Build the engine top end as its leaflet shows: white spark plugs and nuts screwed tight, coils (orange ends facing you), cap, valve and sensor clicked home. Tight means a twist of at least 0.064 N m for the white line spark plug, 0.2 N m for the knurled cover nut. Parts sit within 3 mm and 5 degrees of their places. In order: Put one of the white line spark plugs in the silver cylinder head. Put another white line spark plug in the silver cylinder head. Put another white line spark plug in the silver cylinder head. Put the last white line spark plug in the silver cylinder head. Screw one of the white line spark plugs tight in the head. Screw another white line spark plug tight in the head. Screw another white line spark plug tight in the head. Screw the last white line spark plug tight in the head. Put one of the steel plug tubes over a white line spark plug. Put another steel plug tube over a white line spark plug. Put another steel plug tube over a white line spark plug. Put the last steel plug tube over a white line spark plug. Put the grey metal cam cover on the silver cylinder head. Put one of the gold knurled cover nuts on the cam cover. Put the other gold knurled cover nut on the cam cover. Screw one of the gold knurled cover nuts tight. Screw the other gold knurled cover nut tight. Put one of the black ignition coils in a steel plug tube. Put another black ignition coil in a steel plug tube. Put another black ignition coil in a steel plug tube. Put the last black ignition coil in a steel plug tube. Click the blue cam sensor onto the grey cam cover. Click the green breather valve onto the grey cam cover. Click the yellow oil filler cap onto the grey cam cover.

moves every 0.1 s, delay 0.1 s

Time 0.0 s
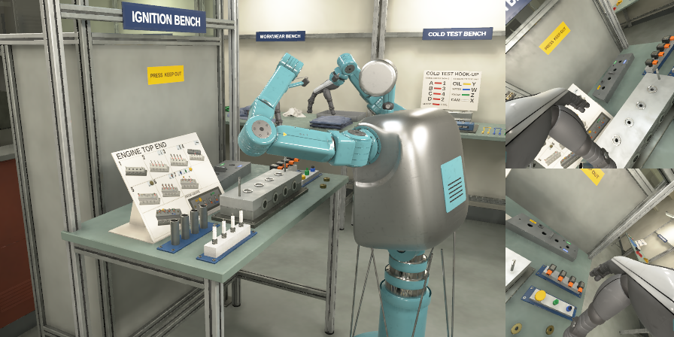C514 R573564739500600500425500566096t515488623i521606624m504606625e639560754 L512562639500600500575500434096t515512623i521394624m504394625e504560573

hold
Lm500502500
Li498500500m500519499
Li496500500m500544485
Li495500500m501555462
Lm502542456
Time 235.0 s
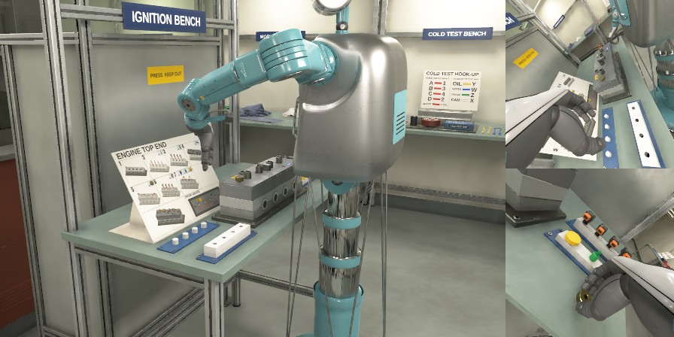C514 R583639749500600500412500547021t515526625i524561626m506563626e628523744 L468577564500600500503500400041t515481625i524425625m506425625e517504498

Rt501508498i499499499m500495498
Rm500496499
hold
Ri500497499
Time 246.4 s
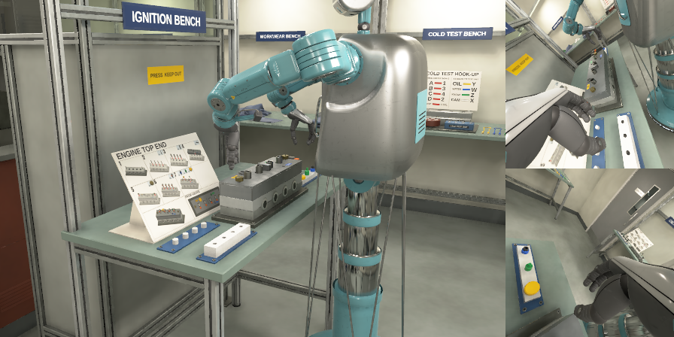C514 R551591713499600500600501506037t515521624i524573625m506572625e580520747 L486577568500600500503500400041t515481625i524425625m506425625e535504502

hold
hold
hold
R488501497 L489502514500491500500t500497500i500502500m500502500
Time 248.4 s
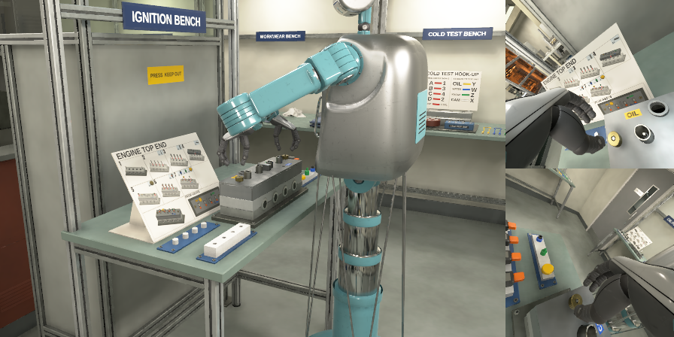C514 R534596709500600500600500506037t515521624i524573625m506572625e566525736 L487591627500600501600500496036t515479625i524428625m506428625e492543555

L503510501500500500500
hold
hold
R500508501 L499508500
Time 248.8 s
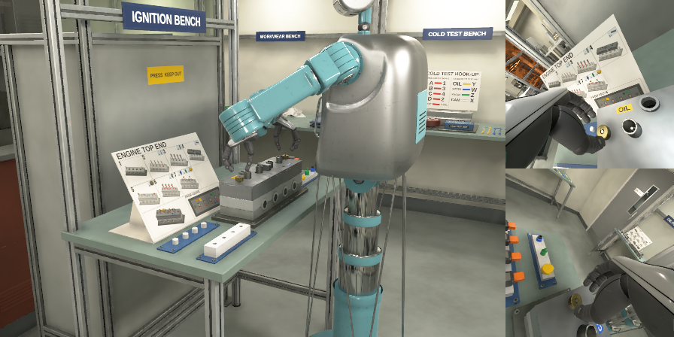C514 R534596709500600500600500506037t515521624i524573625m506572625e566525736 L490596628500600500600500499036t515479625i524428625m506428625e493546557

R500516501 L499516500
R500519500 L500518500
R500516500 L500515500
R500509500 L500509500
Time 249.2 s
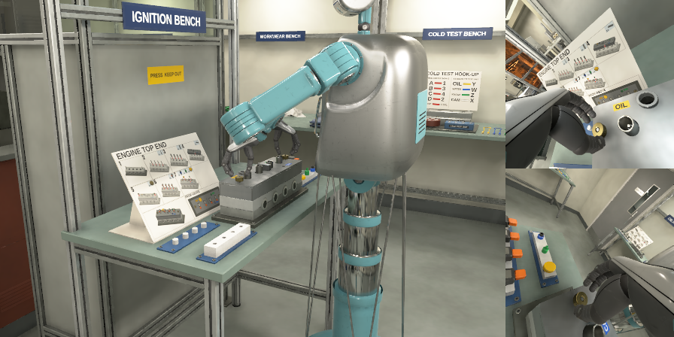C514 R534601709500600500600500506037t515521624i524573625m506572625e565528735 L489601628500600500600500499036t515479625i524428625m506428625e494548557

hold
hold
hold
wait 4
Le503503500
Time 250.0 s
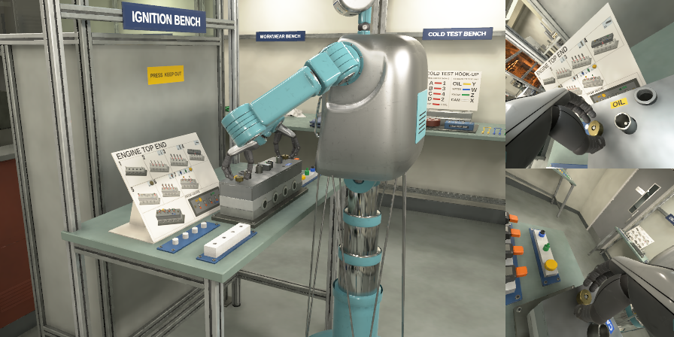C514 R534604709500600500600500506037t515521624i524573625m506572625e565529735 L489603628500600500600500499036t515479625i524428625m506428625e495549557

Le512515497
L500500500e520525495
L500500500e524529496
Le526529498
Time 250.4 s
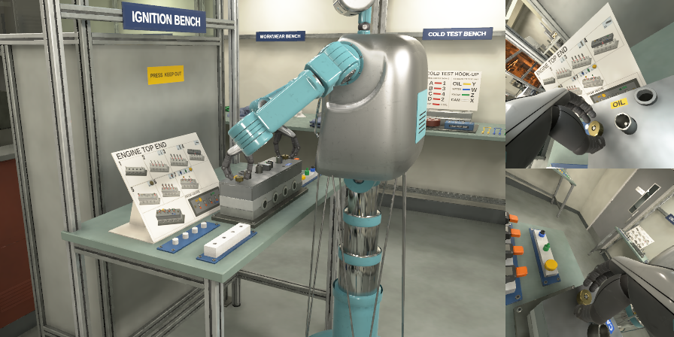C514 R534604709500600500600500506037t515521624i524573625m506572625e565529735 L489603628500600500600500499036t515479625i524428625m506428625e499555555

Re498497499 Le528528499
Le530527501
Le532526504
Le534526507
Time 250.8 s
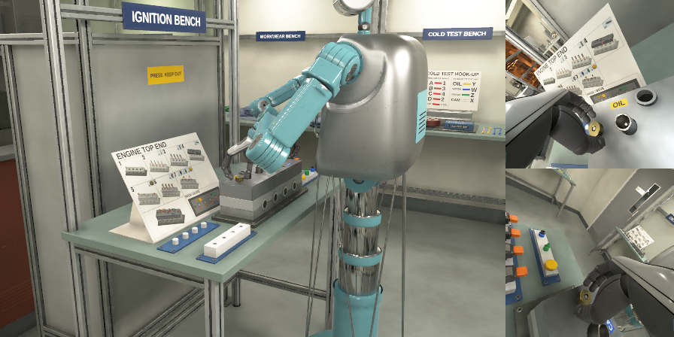C514 R534603709500600500600500506037t515521624i524573625m506572625e565528735 L489603628500600500600500499036t515479625i524428625m506428625e511567555

Le536524509
Le537522512
Le527515510
hold
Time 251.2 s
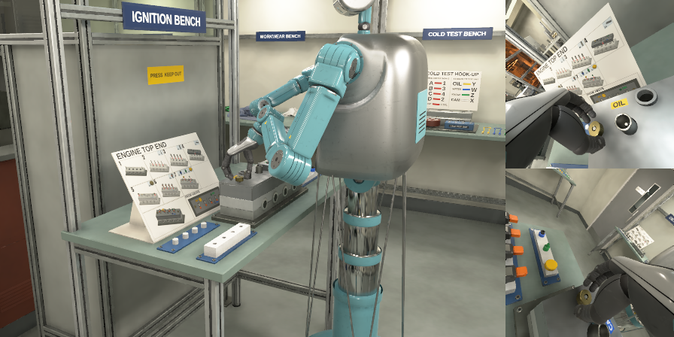C514 R534603709500600500600500506037t515521624i524573625m506572625e565528735 L489603628501600500600499499036t515479625i524428625m506428625e526577558

L500500500
hold
hold
Rt500503500i499497500m501498500 Lt500497500i500502500m500503500
Rt500505500i499495500m501495500 Lt500494500i500504500m500505500
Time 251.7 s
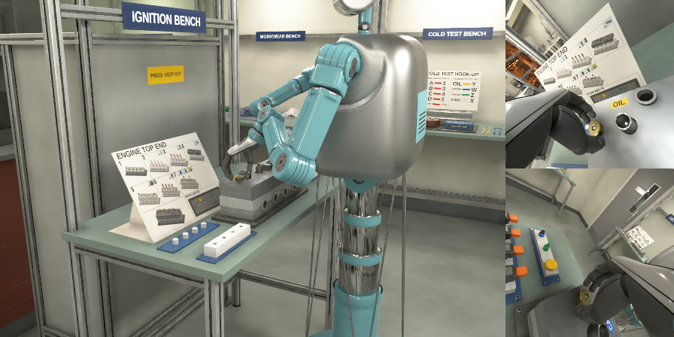C514 R534604709500600500600500506037t515521624i524573625m506572625e565528735 L489603628500600500600500499036t515479625i524428625m506428625e529579559

Rt500505500i500495500 Lm500505500
Rt500505500i500495500m500495500 Lt500495500i500504500m500505500
Rt499504500i500495500m500495500 Lt500499500i500504500m500505500
Rt499504500i500495500m500495500 Li500504500m500505500
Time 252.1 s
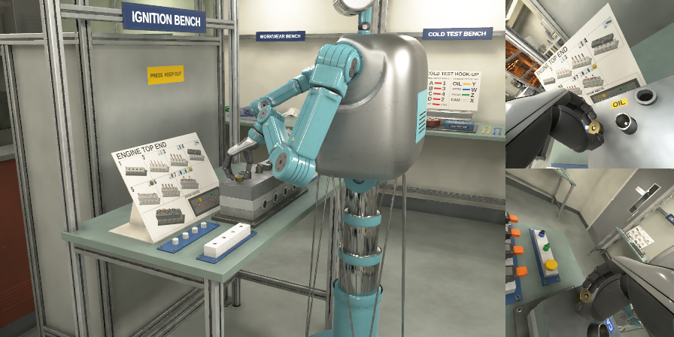C514 R534604709500600500600500506026t516526624i524567625m507567625e565528735 L489603628500600500600500499027t515474625i524432625m506433625e529579559

Rt500499500i500495500m500495500 Li500504500m500505500
Ri500495500m500498500 Li500504500m500505500
R500500500500503500500i500495500m499500500 L500500500500503500500i500504501m500500499
R500500500500521500500t500504499i500499499m499498499 L500500500500521500500i500504500m500499499
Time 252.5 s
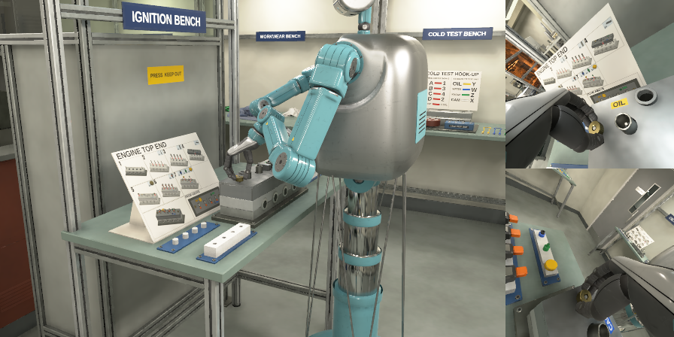C514 R534603709500600500600500506022t515526625i524562626m507563626e565528735 L489603628500600500600500499022t515474625i524437625m506438626e529579559

R500501499500541500500t500508499i499498499m500496499 L500501500499541500500t500497500i500501500m500502500
R500501499500551500500e520505515 L501501500500551500500t500493499i499502499m500504500
R500500499500552500500i499497499m500495498 L502500500500552499500t501489497i499504498m500506498
R500500499500552500500t500508498 L502500500500552499500t500488497i499506498m500507497
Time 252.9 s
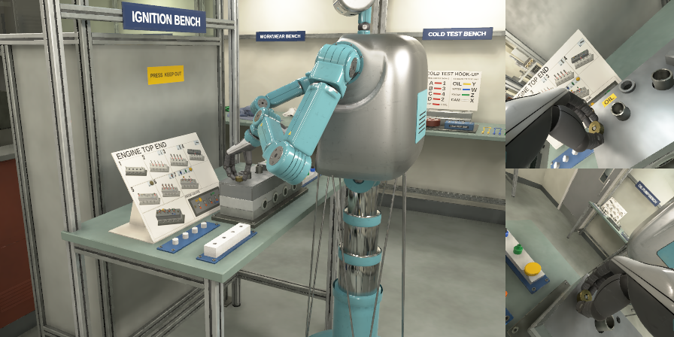C514 R534604709500600500590500457020t515528624i524561625m507563626e570530739 L489604628499600499587500451021t515473625i524438626m506438626e523571545

R500501500499552500500t500507498e536502520 L501500500501553499500
R500500500499552500500 L502500500501553499500
R499500500500552500500t500508498i499496499m500494498 L501500499501552499500
R499501500500552500500t501509498 L501500499500552499500
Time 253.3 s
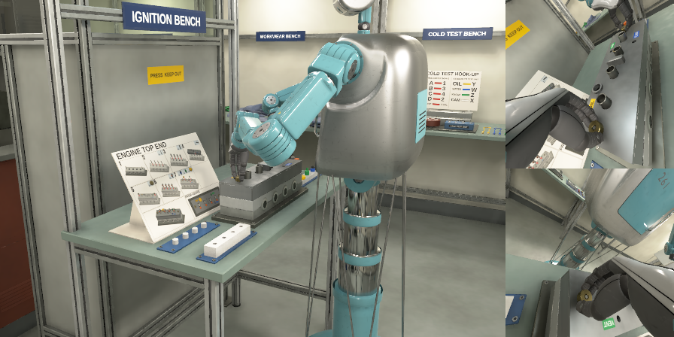C514 R534604709500600500535500406019t515528624i524561625m506563625e585531747 L489604628499600499528499404019t515472624i524438625m507438626e511555534

R500500500500552501500t501510498i499495499e542492515 L501500499500552499500
R500500501501549501500m499493498 L501500499500550499500
R500501501501545500500i499495498 L501500499500546499500
R500501501500541500500 L500500499500542499500
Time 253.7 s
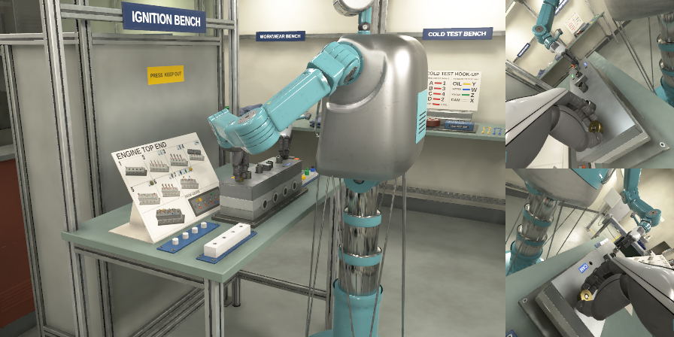C514 R534604709501600500461501408019t516529624i524561626m507564626e602528753 L490604628499600500456500410019t515472624i524438625m507438626e502550542

R500501501500538501500e521499502 L500500499499539500500
R500501500500536501500e522512498 L500500499499537500500
R500501500501537500500e523525494 L500500499499538500500t500491498i499505499
R501501500501540500500e520532490 L500500499500540500500t500492498i499504499
